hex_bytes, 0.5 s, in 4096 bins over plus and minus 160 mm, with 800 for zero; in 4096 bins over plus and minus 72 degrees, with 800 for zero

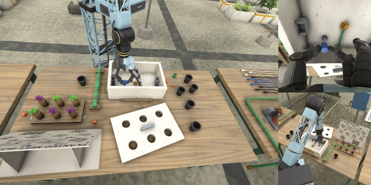R -16 610 523, 6 99 -16, 100 -5 9, 16, tips 0 -21 175, 30 95 176, 0 19 177, -30 95 176. Camera 716, 10 81 58, 99 -12 0

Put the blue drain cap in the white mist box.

8278118E07F57F5800FDC8008167FE8008008008007F37F3800800800
